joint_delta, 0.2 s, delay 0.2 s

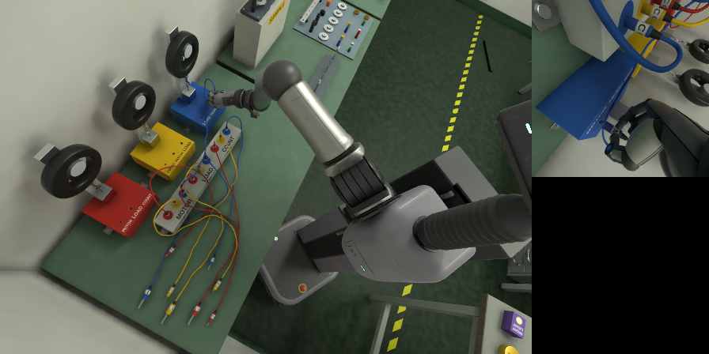R joints 142 67 -67 90 -42 66 -49, 178 -704 99, 6 -90 -43, 100 7 -1, 3, tips 15 26 91, 16 45 92, 6 37 54, -9 36 48. Torso joints 814. Base. Camera 428 -128 891, -31 -24 -92, -86 48 17

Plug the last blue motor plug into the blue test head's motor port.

R497519512485496496493497t500503499i500496498m500500500r500499500 B500500500
